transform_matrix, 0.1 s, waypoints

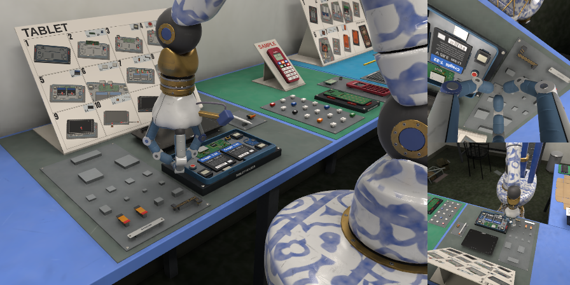R 438 109 48, 5 4 -100, 1 100 4, 18, tips 0 -18 132, 15 8 133, -14 7 133. Base. Camera -84 497 419, 65 -61 -45, -68 -73 -1
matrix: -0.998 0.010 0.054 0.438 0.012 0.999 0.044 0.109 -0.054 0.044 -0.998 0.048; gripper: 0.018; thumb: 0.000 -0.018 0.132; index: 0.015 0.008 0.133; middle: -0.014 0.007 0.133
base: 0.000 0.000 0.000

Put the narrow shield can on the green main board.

matrix: -0.995 0.016 0.100 0.460 0.024 0.997 0.077 0.050 -0.099 0.079 -0.992 0.048; gripper: 0.004; index: 0.013 0.007 0.131; middle: -0.011 0.006 0.131
